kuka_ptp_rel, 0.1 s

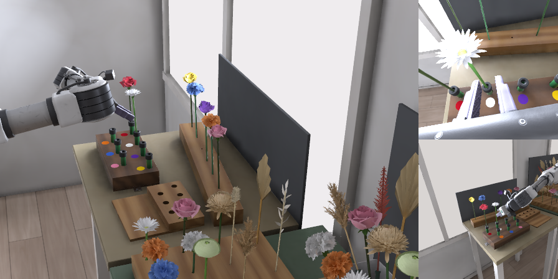R joints 1 102 -99 113 46 -87 102, 673 417 157, 76 19 -62, 27 -96 2, 24. Torso joints 664. Camera 679 -1294 927, 13 88 -45, 99 -14 1

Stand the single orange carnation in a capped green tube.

PTP_REL {A1 2.81, A2 -0.10, A3 -0.06, A4 1.19, A5 -0.75, A6 0.82, A7 -0.52}
GRIP(16.1)
